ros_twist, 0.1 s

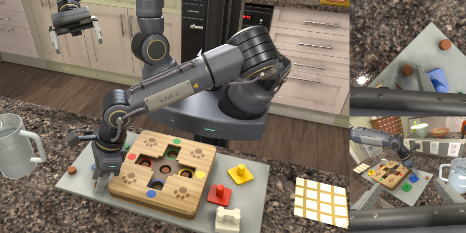R 289 -318 256, 71 62 -34, 63 -77 -10, 110. L 558 -131 33, 23 -25 -94, -75 -66 0, 35. Camera 970 233 662, -73 -28 -63, -35 94 -1

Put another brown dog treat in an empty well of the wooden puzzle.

right_twist: {linear: {x: 0.000, y: 0.000, z: 0.000}, angular: {x: 0.00, y: 0.00, z: 0.00}}
right_gripper: {position: 0.110}
left_twist: {linear: {x: 0.000, y: 0.000, z: 0.000}, angular: {x: 0.00, y: 0.00, z: 0.00}}
left_gripper: {position: 0.000}
